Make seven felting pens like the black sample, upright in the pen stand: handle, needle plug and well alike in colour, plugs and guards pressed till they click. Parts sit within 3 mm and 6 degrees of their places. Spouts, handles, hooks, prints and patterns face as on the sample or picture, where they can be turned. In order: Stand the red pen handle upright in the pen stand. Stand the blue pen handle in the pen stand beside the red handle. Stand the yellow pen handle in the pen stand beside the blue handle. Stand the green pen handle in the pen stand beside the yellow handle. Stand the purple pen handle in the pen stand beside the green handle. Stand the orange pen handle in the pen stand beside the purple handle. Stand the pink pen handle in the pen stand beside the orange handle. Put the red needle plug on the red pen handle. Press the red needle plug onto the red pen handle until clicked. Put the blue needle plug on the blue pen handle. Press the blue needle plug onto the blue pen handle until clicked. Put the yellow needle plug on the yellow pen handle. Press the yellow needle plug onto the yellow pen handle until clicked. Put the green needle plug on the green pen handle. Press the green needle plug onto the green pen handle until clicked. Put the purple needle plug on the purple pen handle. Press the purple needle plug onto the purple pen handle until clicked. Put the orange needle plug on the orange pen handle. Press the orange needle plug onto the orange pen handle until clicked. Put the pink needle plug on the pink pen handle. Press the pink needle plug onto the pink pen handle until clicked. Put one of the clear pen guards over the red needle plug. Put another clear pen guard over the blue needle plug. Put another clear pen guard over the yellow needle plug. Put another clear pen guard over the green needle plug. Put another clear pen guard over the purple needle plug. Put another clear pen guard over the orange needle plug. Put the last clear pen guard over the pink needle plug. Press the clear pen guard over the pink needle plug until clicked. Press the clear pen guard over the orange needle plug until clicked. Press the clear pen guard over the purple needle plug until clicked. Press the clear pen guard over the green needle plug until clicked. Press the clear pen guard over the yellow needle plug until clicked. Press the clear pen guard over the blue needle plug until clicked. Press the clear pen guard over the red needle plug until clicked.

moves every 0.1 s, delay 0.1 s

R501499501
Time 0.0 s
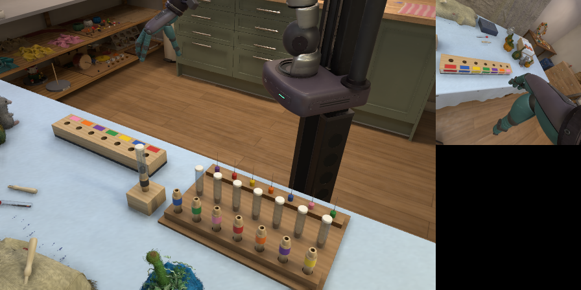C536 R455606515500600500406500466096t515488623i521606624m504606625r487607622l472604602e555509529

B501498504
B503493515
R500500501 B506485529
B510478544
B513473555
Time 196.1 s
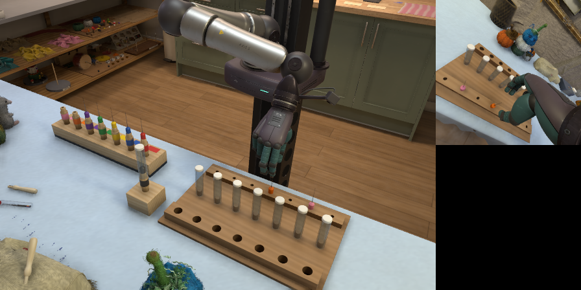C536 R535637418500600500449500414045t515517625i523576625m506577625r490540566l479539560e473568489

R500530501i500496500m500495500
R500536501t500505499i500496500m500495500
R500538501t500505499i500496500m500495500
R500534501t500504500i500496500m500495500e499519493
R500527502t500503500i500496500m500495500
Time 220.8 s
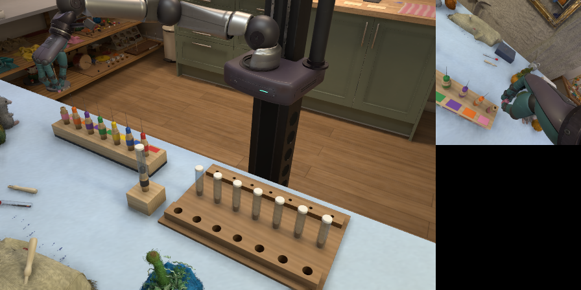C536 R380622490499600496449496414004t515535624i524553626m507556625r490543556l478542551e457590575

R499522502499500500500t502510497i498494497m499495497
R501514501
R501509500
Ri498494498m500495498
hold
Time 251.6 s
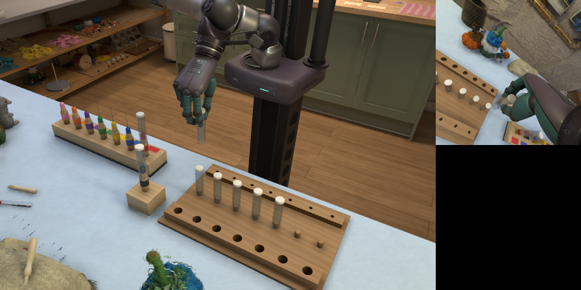C536 R488606423500600500449499414013t515531624i523558626m507558625r490543556l478542551e459559527

R444487539e494511553
R443487539e496513550
R443487539e498515547
R443488539e500515543
R444489538e501515540
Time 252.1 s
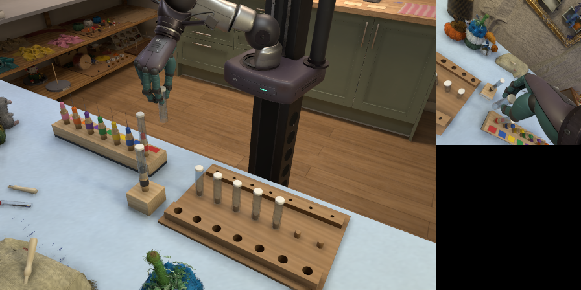C536 R462600440499600499449499414013t515531624i523558626m507558625r490543556l478542551e456566553

R446492537e502515536
R449495535e502516531
R459501528e502514524
R470506521e501513517
R484510512e500511510
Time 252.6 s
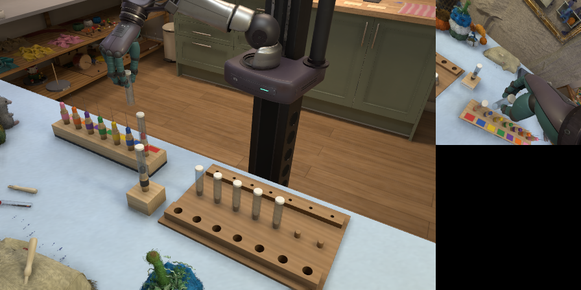C536 R441598454499600499449499414013t515531624i523558626m507558625r490543556l478542551e457572565

R493512506
R499511502
R501508501
hold
R501502501
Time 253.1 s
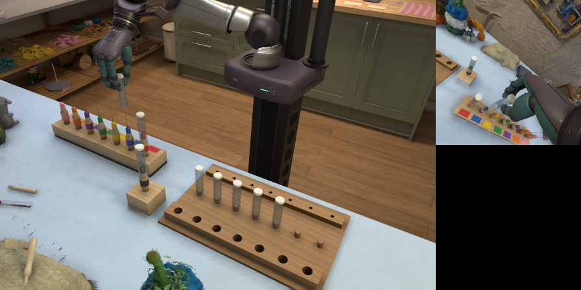C536 R438602456499600499449499414013t515531624i523558626m507558625r490543556l478542551e456574567

hold
R501500500
hold
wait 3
R503499500
hold
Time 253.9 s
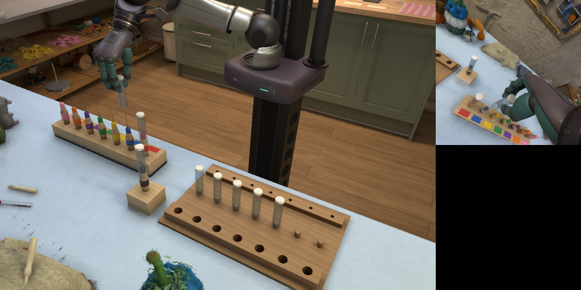C536 R438603456499600499449499414013t515531624i523558626m507558625r490543556l478542551e456574567

hold
hold
R501500500
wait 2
R501505500
R501511500499500500500
R501520500t502517495i498490496e498512503
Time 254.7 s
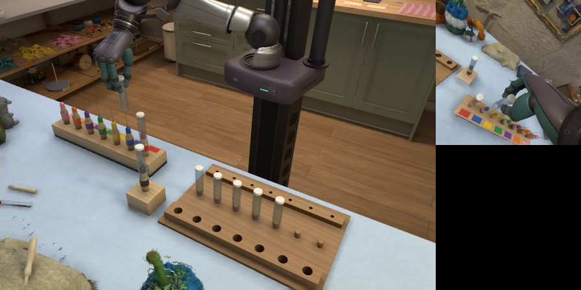C536 R438604456499600499449499414013t515531624i523558626m507558625r490543556l478542551e456575567

R501527500e497517504
R502530500
R501529500
R502526501
R502522501
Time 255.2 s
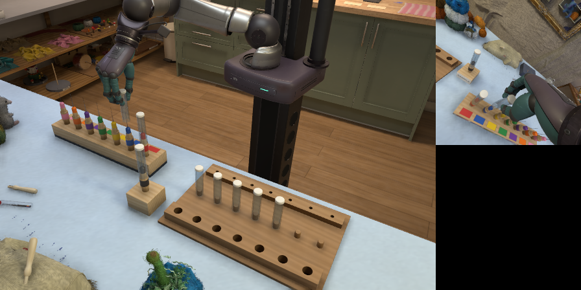C536 R438615455499600498449498414013t515530624i523558625m507558625r490543556l478542551e455581569

R501518501e499510502
R501515500e499509502
R501513500e499508501
R502512500e499507500
R502512501e499508500
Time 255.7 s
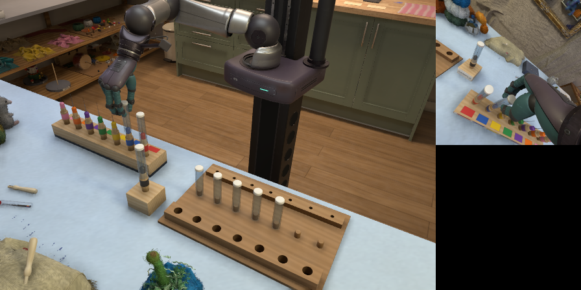C536 R438621455499600498449498414013t515530624i523558625m507558625r490543556l478542551e455583569

R501511501
hold
hold
hold
hold
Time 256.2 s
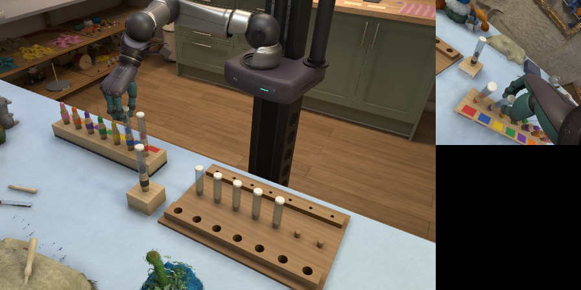C536 R438625455499600498449498414013t515530624i523558625m507558625r490543556l478542551e455586570

Rt501509497i499495498m500496498
Rt500501500i500499500m500499500
R501498500t500498500i500502500m500502500
Rt500496500i500504500m500504500
Rt500491500i500513500m500513500r500499502l500499501
R501497500t500481499i500523499m500524499r500496504l501498505
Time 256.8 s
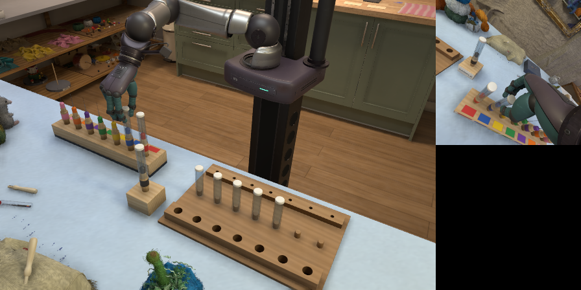C536 R438625455499600498449498414023t515525624i523564625m507563625r490543556l478542551e455586569

R501492501t500487500i500518500m500518500r500499505l500499503
R502484500t500493500i500509500r500499503l501498505
R506474498r500501504l501499504
R511466494e500482491
R524468486r500500503e498481482
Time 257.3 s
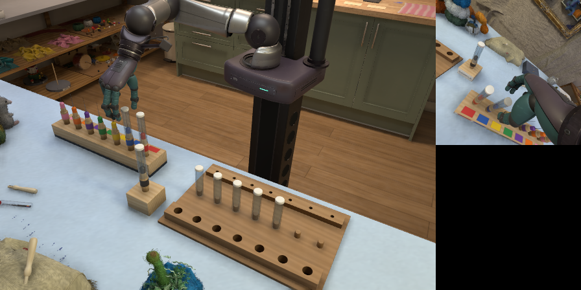C536 R439618455499600498449498414054t515512624i523581625m507581625r490541563l479539558e455581568

R536474477r500500502l500500502e497480475
R548486470e496480468
R554495466r500499501e496481462
R557503464r500499501e496484457
R558506463e497486453
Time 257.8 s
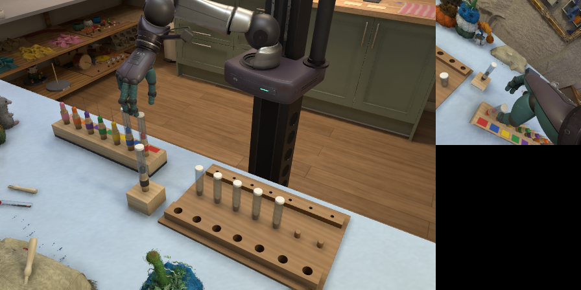C536 R457612443499600498449498414053t515513624i523581625m507581625r490540565l479539560e454574556

R558508463e499487449
R558508463500500500500e501488446
R558509464e504489443
R558508463e507490441
R558508464501500500500e510492439
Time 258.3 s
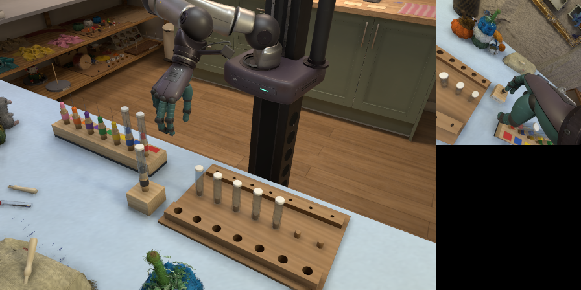C536 R481616427499600499449498414053t515513624i523581625m507581625r490540566l479539560e454568534

R557508463e514492438
R558508463e517495438
R557508463e521497438
R558508464500500499500e525499439
R557509464e528501441
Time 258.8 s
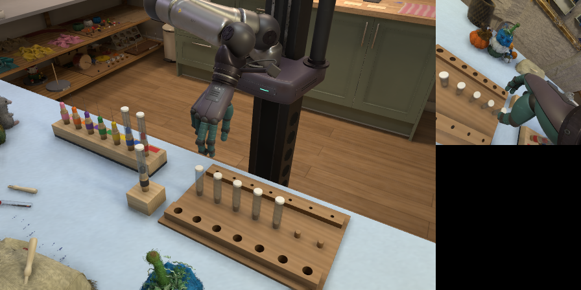C536 R504620412499600500449500414053t515513624i523581625m507581625r490540566l479539560e462566508

R557510464e532503442
R557511465e535505444
R555513466e537507447
R552514468e537510451
R542517474e531512461
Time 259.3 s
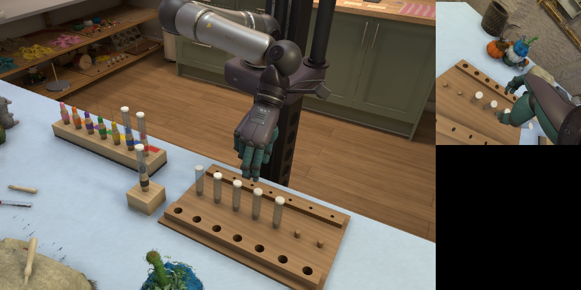C536 R527625397500600500449500414053t515513624i523581625m507581625r490540566l479539560e476568485

R531518482
R517517490
R508515496
R502512500
R500508501
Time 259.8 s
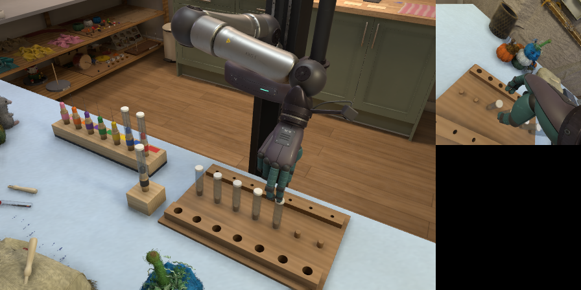C536 R535632392500600500449500414053t515513624i523581625m507581625r490540566l479539560e482572477

hold
hold
hold
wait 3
R499499503
hold
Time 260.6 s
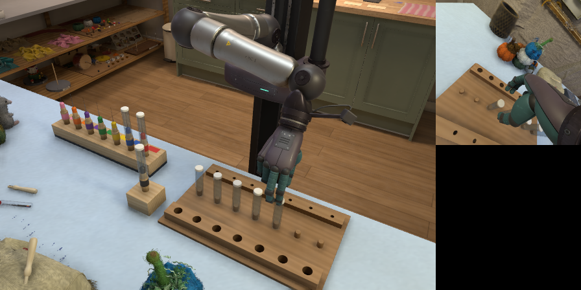C536 R535633392500600500449500414053t515513624i524581625m507581625r490540566l479539560e482572477

hold
hold
hold
R500505501t500505500i500495500m500495500
R500512501
R500520502t500505500i500495500m500495500e500512496
